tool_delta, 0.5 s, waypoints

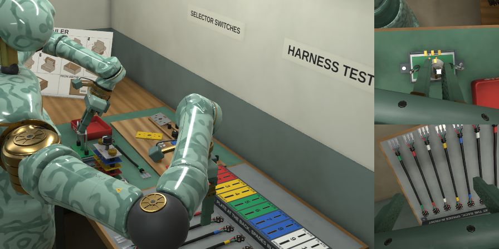R 46 575 853, 0 100 0, -48 0 87, 110. L -298 656 1380, -43 89 -14, -29 1 96, 17. Base. Camera 764, 3 41 91, 100 -6 0

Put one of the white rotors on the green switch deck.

R500501499500500499500 L473501554500499500494 B500500500
